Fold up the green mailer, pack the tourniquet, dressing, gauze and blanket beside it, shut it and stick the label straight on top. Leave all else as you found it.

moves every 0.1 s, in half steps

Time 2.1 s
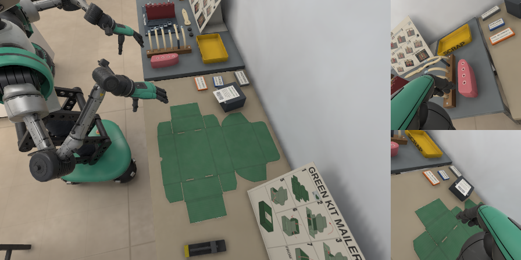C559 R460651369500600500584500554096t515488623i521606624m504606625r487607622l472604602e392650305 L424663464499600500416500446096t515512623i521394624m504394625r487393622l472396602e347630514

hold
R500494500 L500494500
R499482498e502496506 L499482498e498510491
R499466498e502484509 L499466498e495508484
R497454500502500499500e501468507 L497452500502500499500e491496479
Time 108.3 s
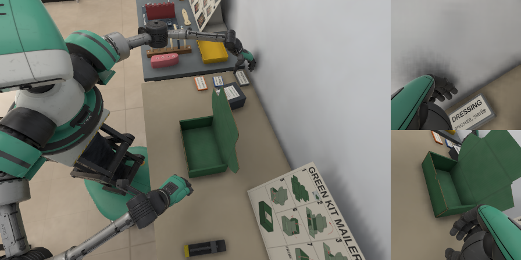C559 R489671288506600496557500582021t515529624i521565625m504565625r488566622l473568609e403646233 L570688456500600500403500474077t515500624i521407626m504410626r487406621l473405607e462636453

L502498499t500502500i500498499m500493499r500497500l500498499
L492502496t500506500i500494500m500487499r500493500l500495498
L484508493i500494500m500486499
L485528494m500489499
L492550496m500499500
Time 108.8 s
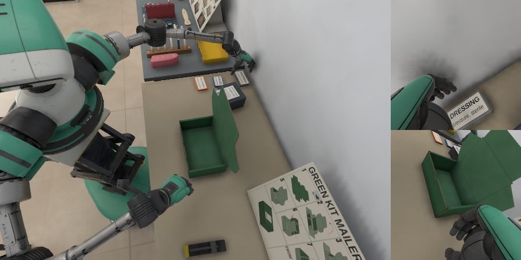C559 R489671288506600495557500582021t515529624i521565625m504565625r488566622l473568609e403646233 L568690455500600501403501474093t515506624i521400626m504396625r487400621l473402605e460636456

L496558498m500504501
L500550497
L500538497m500503500
L500530500
L498518501
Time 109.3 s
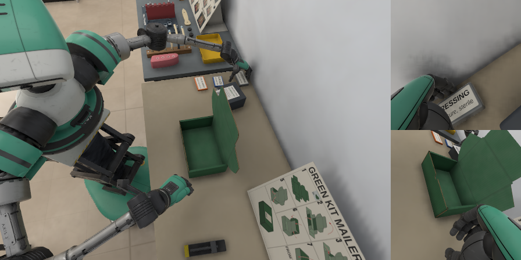C559 R489671288506600495557500582021t515529624i521565625m504565625r488566622l473568609e403646233 L568702455500600501403500474091t515506624i521400626m504400625r487399621l473401605e461639454

hold
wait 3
L499498498
L500498497
hold
hold
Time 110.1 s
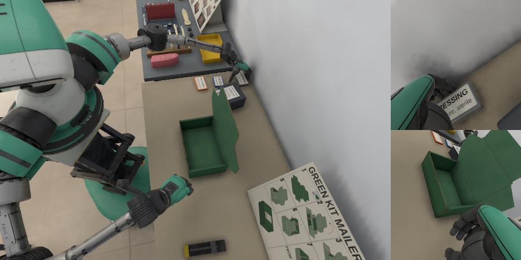C559 R489671288506600495557500582021t515529624i521565625m504565625r488566622l473568609e403646233 L568703455500600501403500475091t515506624i521400626m504400625r487399621l473401605e461640454

hold
Lt500497500i500502500m500503500r500504500l499503501
Lt500495500i500505500m500505500r500506500l500504502
Lt500495500m500505500r500506500l500505502
Lt500495500i500504500m500505500r500506500l500505502
Lt500495500i500504500m500505500r500506500l500504501
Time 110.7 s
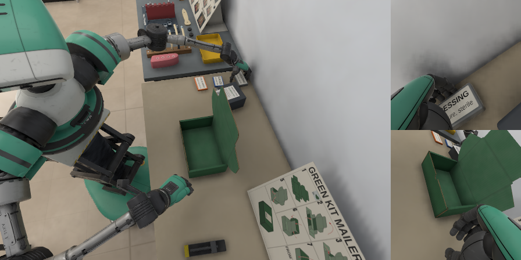C559 R489671288506600495557500582021t515529624i521565625m504565625r488566622l473568609e403646233 L568703455500600501403500475078t515499624i521406626m504407625r487408621l473409609e461640454

Lt500495500i500504500m500505500r500506500l500506501
Lt500495500i500504500m500505500r500506500l500504500
Lt500495500i500504500m500505500r500506500
Lt500495500i500504500m500505500r500506500
Lt500496500i500504500m500505500r500505500
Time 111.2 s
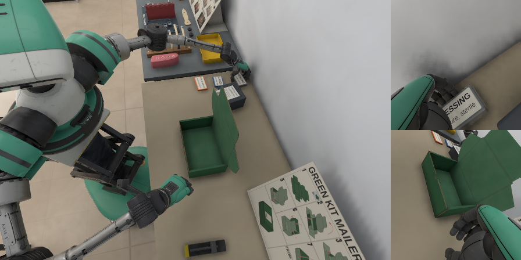C559 R489671288506600495557500582021t515529624i521565625m504565625r488566622l473568609e403646233 L568703455500600501403500475063t515492624i521413626m504415625r487417621l474417611e461640454

Lt500496500i500504500m500505500r500505500
Lt500495500i500504500m500505500r500505500
Li500504500m500505500r500505500l498492498
Lt500501500i500504500m499500500r500501500
Li500505500m500499500r500499500
